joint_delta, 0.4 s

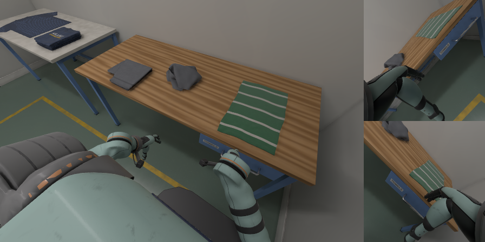R joints 11 -4 -48 110 14 -115 83, 342 32 919, 0 -1 -100, 100 0 0, 81, tips 13 -10 103, 18 89 104, 3 90 105. L joints -36 39 -2 136 37 -64 39, 234 334 882, 0 0 -100, -100 0 0, 81, tips 13 10 103, 18 -89 104, 3 -90 105. Torso joints 357. Base. Head 34 51. Camera 70 49 1480, 49 35 -80, 57 -82 -1

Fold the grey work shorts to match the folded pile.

R496508503511504502497500 L502493495508492487506500 B511562533
